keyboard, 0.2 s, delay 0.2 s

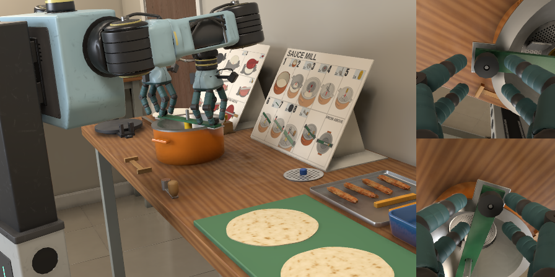R -22 363 1605, 0 100 0, -50 0 -86, 38, tips 18 -27 131, 19 27 131, -19 27 131, -19 -27 131. L -174 361 1750, 0 100 0, 74 0 -67, 38, tips 18 27 131, 19 -27 131, -19 -28 131, -19 27 131. Base. Camera 490, -2 25 97, 100 8 0

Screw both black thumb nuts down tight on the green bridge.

L> d1 s1 q21
